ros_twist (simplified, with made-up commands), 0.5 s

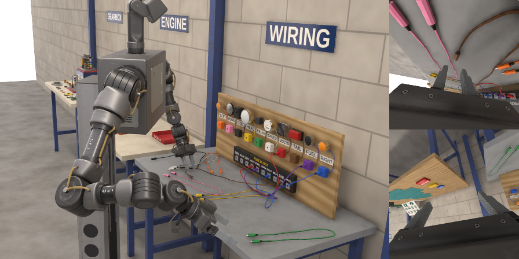R 448 -474 233, 80 22 -57, -27 96 0, 110. L 207 484 56, 39 -51 -77, 80 61 0, 30. Base. Camera 479 -1631 865, -12 96 -27, 99 13 3

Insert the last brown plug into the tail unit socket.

right_twist: {linear: {x: 0.000, y: 0.000, z: 0.000}, angular: {x: 0.00, y: 0.00, z: 0.00}}
right_gripper: {position: 0.110}
left_twist: {linear: {x: 0.004, y: 0.000, z: -0.051}, angular: {x: 0.00, y: 0.00, z: 0.01}}
left_gripper: {position: 0.021}
cmd_vel: {linear: {x: 0.000, y: 0.000}, angular: {z: 0.000}}
